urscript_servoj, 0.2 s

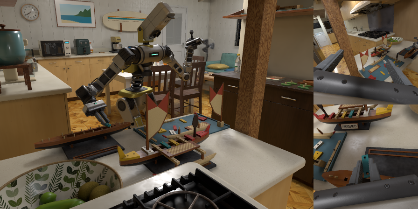R joints -39 24 69 102 -95 68 -51, 225 -594 860, 79 -3 -62, -5 -100 0, 17. L joints 19 39 45 138 -68 84 -27, 311 238 1211, 57 -82 -7, -77 -50 -38, 110. Torso joints 396. Base. Camera 1042 -1322 1276, -54 79 -29, 82 57 0
servoj([-0.6746, 0.4175, 1.2053, 1.7839, -1.6652, 1.1816, -0.8881]) # right
rq_move(216) # right
servoj([0.3315, 0.6762, 0.7927, 2.4091, -1.1932, 1.4724, -0.4721]) # left
rq_move(0) # left
set_torso([0.396])
set_base([0.000, 0.000, 0.0000])

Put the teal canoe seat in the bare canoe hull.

servoj([-0.6830, 0.3843, 1.2850, 1.7612, -1.7125, 1.1561, -0.8278]) # right
rq_move(255) # right
set_base([0.000, 0.000, -0.0003])
